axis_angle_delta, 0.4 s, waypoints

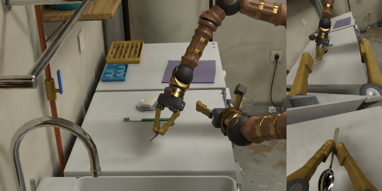R 591 -31 73, 39 62 -68, 84 -53 0, 4. L 406 128 239, 19 -97 -17, -98 -17 -10, 100. Camera 498 1319 849, 9 -90 -43, -100 -8 -6

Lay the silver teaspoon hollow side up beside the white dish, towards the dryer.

right position: 2.7 -16.0 1.7; rotation: 0.01 0.01 -1.00 21.3; gripper: 0.0
left position: 0.0 -0.1 0.0; rotation: 0.88 0.02 0.47 0.2
